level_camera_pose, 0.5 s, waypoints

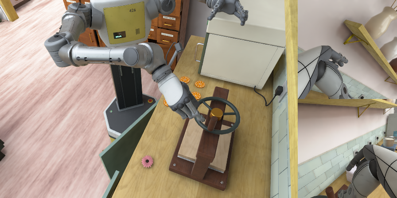R 146 513 394, 69 71 -12, 1 -17 -98, 34, tips 13 16 134, 16 84 135, 7 47 80, -11 43 71. L 293 404 768, -30 9 -95, -94 11 31, 104, tips 9 10 133, 25 -112 135, 6 -113 135, -11 -113 131. Camera 1801, -1 76 65, 100 2 0
R536628348569571488501483402034t500500500i500500500m500500500r500500500 L573601442470509405406511531104t500500500i500500500m500500500r500500500

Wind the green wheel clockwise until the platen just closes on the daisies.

R536628348569571488501483401032t500502500i500499499 L574601442470509405406511531104
